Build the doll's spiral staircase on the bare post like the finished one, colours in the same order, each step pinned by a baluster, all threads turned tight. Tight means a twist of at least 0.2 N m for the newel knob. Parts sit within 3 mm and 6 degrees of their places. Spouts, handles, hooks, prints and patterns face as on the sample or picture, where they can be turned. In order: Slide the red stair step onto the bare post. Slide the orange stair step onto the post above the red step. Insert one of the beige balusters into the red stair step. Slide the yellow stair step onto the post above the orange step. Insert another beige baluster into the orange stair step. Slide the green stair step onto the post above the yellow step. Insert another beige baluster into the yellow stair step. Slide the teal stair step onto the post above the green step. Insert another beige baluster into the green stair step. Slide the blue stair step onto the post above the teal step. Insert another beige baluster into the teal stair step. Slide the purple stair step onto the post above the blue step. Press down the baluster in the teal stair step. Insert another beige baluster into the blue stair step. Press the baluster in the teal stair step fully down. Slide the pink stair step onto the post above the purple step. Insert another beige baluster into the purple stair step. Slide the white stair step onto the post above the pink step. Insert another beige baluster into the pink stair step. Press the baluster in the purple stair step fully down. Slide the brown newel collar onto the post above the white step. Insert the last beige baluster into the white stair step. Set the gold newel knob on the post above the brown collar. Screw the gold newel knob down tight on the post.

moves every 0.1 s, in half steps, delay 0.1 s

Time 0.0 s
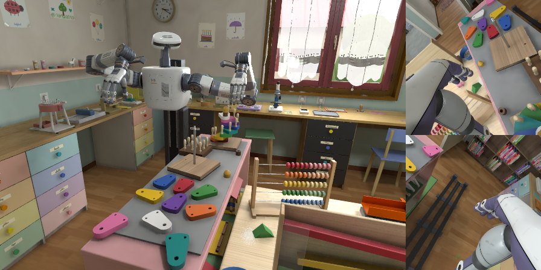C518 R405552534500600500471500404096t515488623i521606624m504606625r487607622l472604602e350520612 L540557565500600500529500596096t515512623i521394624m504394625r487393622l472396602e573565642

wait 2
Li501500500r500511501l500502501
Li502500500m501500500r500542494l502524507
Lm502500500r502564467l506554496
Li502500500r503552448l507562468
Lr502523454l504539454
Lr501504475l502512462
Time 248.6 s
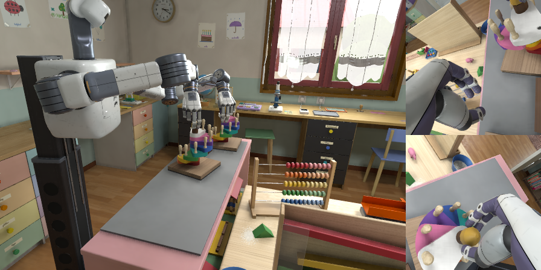C518 R493574512498599517515517403030t513523624i524568626m505568625r490543556l478542551e478514449 L526579554500600500478500598022t515472624i523435625m506435626r490460566l478461560e453559605

R500500500500470500500t501499500i500503500r500500503l500499503
R500500500500448500500r500499504
R502500501499420502500m501501500r500498507l501498506
R504500501499400502500l500499503e502482458
R504500501500388500500r500500504l500500503
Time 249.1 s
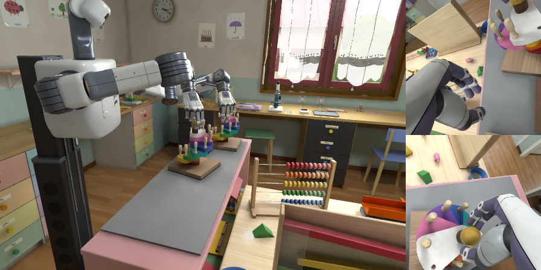C518 R493574512490599514556517419035t514521624i524572626m506571625r490541561l478540555e478512444 L526579554500600500478500598022t515472624i523435625m506435626r490460566l478461560e453559605

R501500503500382500500t501501500r500500502l500500502e507504434
R501500504500376500500r500500502e507522426
R501500504500378500500
R501502504500378500500r500500502l500500501
R499500504500378500500
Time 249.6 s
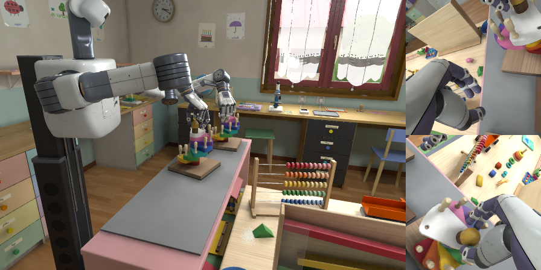C518 R493574513483599498598517509034t515522624i524572626m506572625r490541565l478540558e480515426 L526579554500600500478500598022t515472624i523435625m506435626r490460566l478461560e453559605

R497500503500382500500e497526444
R497500503500386500500l501499501
R497500503501390503500
R497502501499392502500
R497500501500392500500
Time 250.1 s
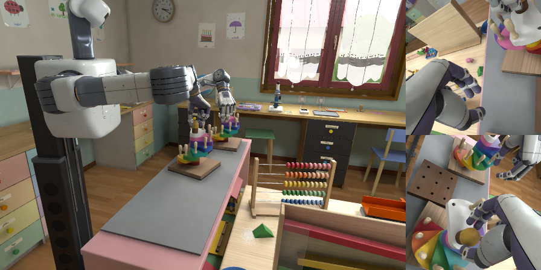C518 R493574513492598484544518588034t515522624i524572626m506572625r490541566l479539560e480523416 L526579554500600500478500598022t515472624i523435625m506435626r490460566l478461560e453559605

R497500501500390500500
R496500501500386500500
R496502499500382500500e508528550
R496502499500378500500e507508562
R497500497500376500500
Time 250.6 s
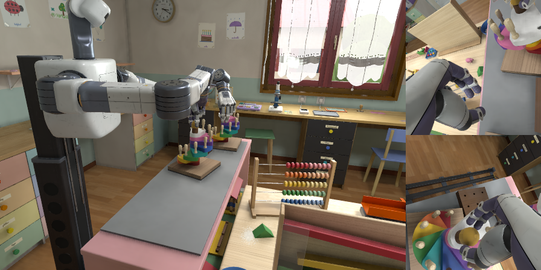C518 R493574513509598485450518584034t515522624i524572626m506572625r490541566l479539560e481531426 L526579554500600500478500598022t515472624i523435625m506435626r490460566l478461560e453559605

R497500497500378500500e503498575
R497500497500382500500e499470574 Le500500500
R499500497500392500500e496456564
R501498496498414499500e494462551
R501500498498438499500e493466536
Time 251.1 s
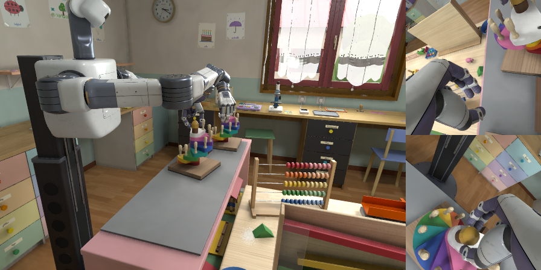C518 R492574513517598500402517502034t515522624i524572626m506572625r490541566l479539560e481525442 L526579554500600500478500598022t515472624i523435625m506435626r490460566l478461560e453558605

R501500498500462500500
R501500498500482500500
hold
hold
hold
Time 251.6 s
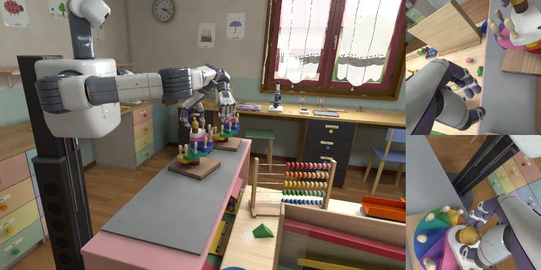C518 R493574512517598504404518479034t515522624i524572626m506572625r490541566l479539560e480523445 L526579554500600500478500598022t515472624i523435625m506435626r490460566l478461560e453559605

Rt500504500i500495500m500497500
Rt500505500i500494500m500496500
R500500500500502500500t500505500i500494500
Rt499500500i500494500m500496501
R500500500500506500500t500499500i499499500m500496501
R499500502500512500500m500495500
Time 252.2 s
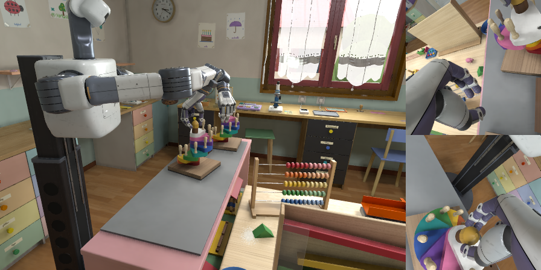C518 R492574512517598503404518480027t515524625i524566626m506567626r490541566l479539560e480523445 L526579554500600500478500598022t515472624i523435625m506435626r490460566l478461560e453559605

R501502503500528500500t500504499i499496499m500499499
R501502503500548500500t501510498i499492498m500497498r500500498l500500499e502498475
R502500501500574500500t501513497i499491498m500497498r500500497l500500497
R501500503503594499500t502513497i499491498m500495498l501500497e503496437
R503500503503610499500t503512498r500500497
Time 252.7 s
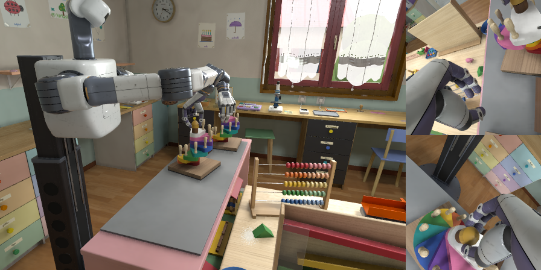C518 R492574513517598494406518530025t514526624i524566626m507565625r490541564l479539557e481523437 L526579554500600500478500598022t515472624i523435625m506435626r490460566l478461560e453559605

R503500503502616501500t503513497r500500497l501501498e497478427
R503500503500618500500t503511498l500500498
R504500501500618500500t503513497r500500497l500500498e487452440
R504500501501616498500t504514496i498490497m499494498r500500497l500500498
R504500501503612499500i498491497m499495498l500501498e477418470
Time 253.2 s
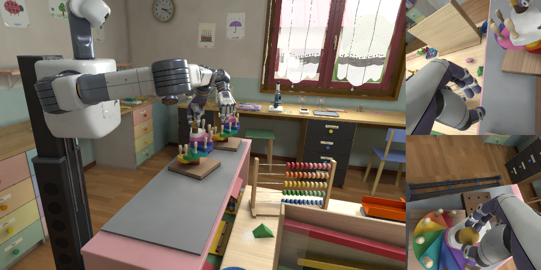C518 R493574513504598482477518596024t514526624i524565626m507565625r490540560l479539554e479513421 L526579554500600500478500598022t515472624i523435625m506435626r490460566l478461560e453559605

R504500501503606499500t504513497m499496499r500501497l500501498e472402496
R504500499502600501500t503512497i499493498m500498499l500501498
R502500501500598500500e464404534
R502500501500596500500r499501498l500501499
R502498501500598500500t504513497i499492498m500497499e460418564
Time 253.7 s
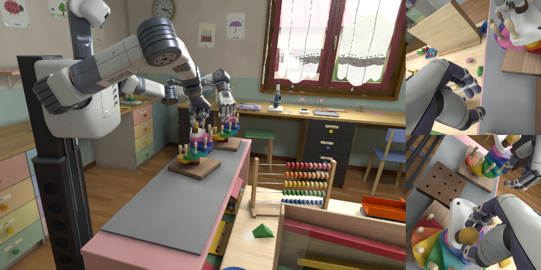C518 R493574513490598486560517578025t514525624i524565626m506565625r490541557l478541551e471490425 L526579553500600500478500598022t515472624i523435625m506435626r490460566l478461560e453559605

R501500498500602500500t504515497i499491498m500496499r499501499e475454557
R503500499500608500500t504516497m500495499r500501499e489482554
R503500499500616500500t504516496i498490497e505508553
R500500500500620500500e527546544
R500500500500620500500t505516496e546588531
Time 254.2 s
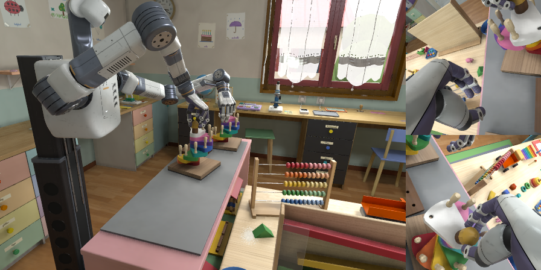C518 R493574512483599501598517496024t513525624i524564626m506564625r490543556l478541551e469487437 L526579553500600500478500598022t515472624i523435625m506435626r490460566l478461560e453559604

R500500500499620502500e554618528
R498500499499618502500e547630534
R498500499499612502500e529600538
R497500501499596502500
R499500502499576502500
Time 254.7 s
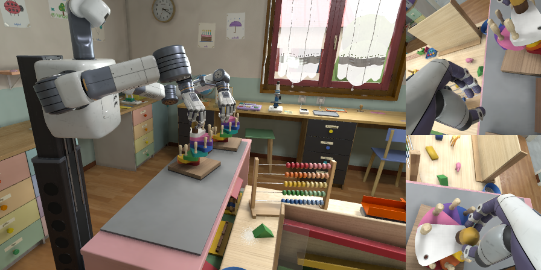C518 R493574512492598515552517416024t513526624i524564626m506565625r490543556l478541551e478511445 L526579553500600500478500598022t515472624i523435625m506435626r490460566l478461560e453559605

R499500502499550502500
R501500503499528502500t507516496
R501500503499512502500
hold
hold
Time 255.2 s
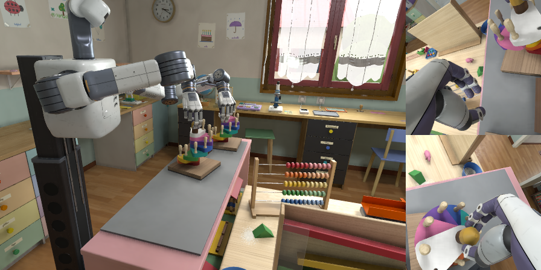C518 R493574512496599516531517406024t514526624i524565626m506565625r490543556l478541551e478512448 L526579553500600500478500598022t515472624i523435625m506435626r490460566l478461560e453559605

Rt506514496i498491497
Rt503506499i499496499m500498499
Rt500499500i500501500m500501500
R503500503502498501500t500497500i500502500m500503500
R504500501502494501500t500496500i500504500m500504500
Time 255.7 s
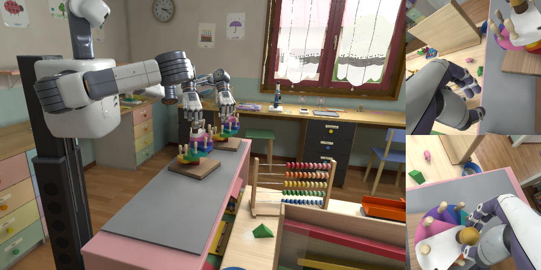C518 R493574512496599517531517406028t513524624i524567626m506567625r490543556l478541551e478512448 L526579554500600500478500598022t515472624i523435625m506435626r490460566l478461560e453559605

R502500501499488502500t501495500i500507500m500505500r500498502l500499502
R500500500499472502500t501498500i500505500m500504500r500498506l500499503
R499500502499450502500t501500500i500502500r500500505l501497504
R502500501500426500500r500499503l501499505
R502500501500404500500r500500502e506504453
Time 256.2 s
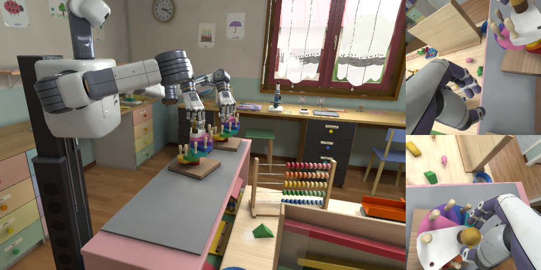C518 R493574513490598514560517422036t514521624i524572626m506572625r490541561l479539555e478511444 L526579554500600500478500598022t515472624i523435625m506435626r490460566l478461560e453559605

R501500503500390500500r500500502l500500503e509516439
R501500503499384502500r500500502
R501500504500382500500r500500502l500500502
R501500504500380500500r500500502e498508427
R499500504500382500500r500500502
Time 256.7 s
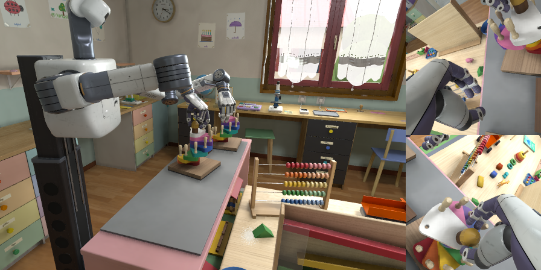C518 R493574513483598498598517510035t514521624i524572626m506572625r490541564l478539559e480514428 L526579554500600500478500598022t515472624i523435625m506435626r490460566l478461560e453559605

R499500504500382500500
R497500503500386500500r500499501
R497500503500390500500e498530463
R497500501500390500500
R497500501502390501500
